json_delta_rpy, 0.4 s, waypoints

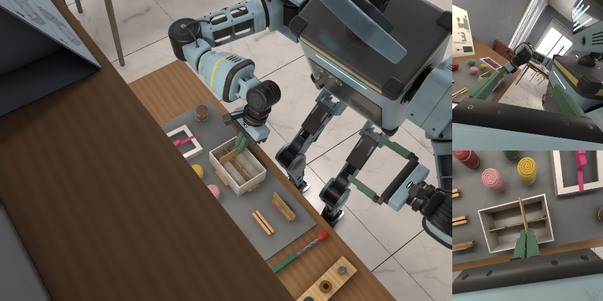R 434 -109 85, 30 -6 -95, -16 -99 1, 1. L 354 220 310, -1 -100 -7, -94 -2 34, 110. Camera 1011 357 1232, -40 -36 -84, -70 71 3

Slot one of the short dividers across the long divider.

{"right": {"position": {"x": -1.5, "y": 0.2, "z": -28.0}, "rotation": {"roll": 0.0, "pitch": -2.2, "yaw": 0.0}, "grip": 0.00}}
